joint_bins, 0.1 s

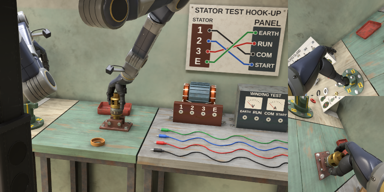R joints 14 95 -144 82 -18 3 123, 495 -27 102, 0 0 -100, 49 87 0, 62, tips 15 8 124, 23 85 125, 6 85 125, -10 40 66, -21 40 58. L joints -56 30 87 129 -14 -94 -33, 397 284 220, 0 0 -100, -98 -22 0, 96, tips 15 12 123, 24 -105 124, 6 -106 125, -10 -40 66, -21 -39 59. Torso joints 686. Base. Camera -718 -680 548, 88 39 -28, 41 -91 3

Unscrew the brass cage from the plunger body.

126 129 125 131 133 121 132 164 128 128 128 128 128 128 128 128 128 128 128 128 128 127 129 128 128 128 128 128 128 128 255 128 128 128 128 128 128 128 128 128 128 128 128 128 128 128 128 128 128 128
